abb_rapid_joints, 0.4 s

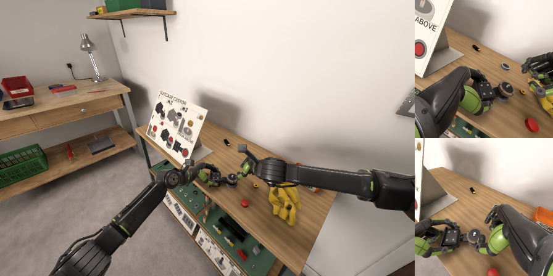R joints 83 47 -99 106 -147 56 -60, 576 -146 89, 27 46 -85, 88 -48 2, 18, tips 17 24 106, 17 70 108, 6 44 74, -10 40 66, -21 39 59. L joints 41 13 -43 70 66 -37 32, 593 -55 32, -9 -82 -57, -99 11 -1, 45, tips 15 -17 124, 25 -77 125, 7 -77 125, -10 -43 56, -22 -41 51. Torso joints 387. Base. Camera 110 -3 574, 83 -2 -56, -3 -100 0
T_ROB_R: MoveAbsJ [82.7,46.6,-99.3,106.2,-146.8,55.8,-59.7], vmax, fine, tool0;
T_ROB_R: g_MoveTo 18.2;
T_ROB_R: Set_thumb [16.9,23.7,105.9];
T_ROB_R: Set_index [16.9,70.1,107.6];
T_ROB_R: Set_middle [6.4,43.7,73.9];
T_ROB_R: Set_ring [-10.1,39.9,65.8];
T_ROB_R: Set_little [-21.0,38.9,59.2];
T_ROB_L: MoveAbsJ [41.1,13.0,-43.1,70.1,66.0,-37.3,32.4], vmax, fine, tool0;
T_ROB_L: g_MoveTo 44.9;
T_ROB_L: Set_thumb [15.2,-17.4,124.0];
T_ROB_L: Set_index [25.0,-77.3,125.4];
T_ROB_L: Set_middle [6.8,-77.3,125.2];
T_ROB_L: Set_ring [-10.0,-42.8,55.6];
T_ROB_L: Set_little [-21.8,-41.3,50.7];
Set_torso [386.7];
Set_base [0.0,0.0,0.0];

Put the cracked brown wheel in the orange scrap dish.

T_ROB_R: MoveAbsJ [80.8,45.1,-97.5,106.5,-149.4,58.5,-53.3], vmax, fine, tool0;
T_ROB_R: g_MoveTo 18.4;
T_ROB_R: Set_thumb [16.9,23.7,106.9];
T_ROB_R: Set_index [16.9,71.1,108.6];
T_ROB_R: Set_middle [6.5,43.3,73.7];
T_ROB_R: Set_little [-21.0,39.0,58.9];
T_ROB_L: MoveAbsJ [40.6,12.9,-43.4,69.3,66.2,-36.9,31.2], vmax, fine, tool0;
T_ROB_L: g_MoveTo 30.0;
T_ROB_L: Set_thumb [17.2,-70.4,99.0];
T_ROB_L: Set_index [20.7,-47.4,116.4];
T_ROB_L: Set_middle [5.2,-48.5,113.4];
T_ROB_L: Set_ring [-10.1,-42.6,55.6];
T_ROB_L: Set_little [-21.4,-41.3,50.8];
Set_base [0.2,0.1,0.0];
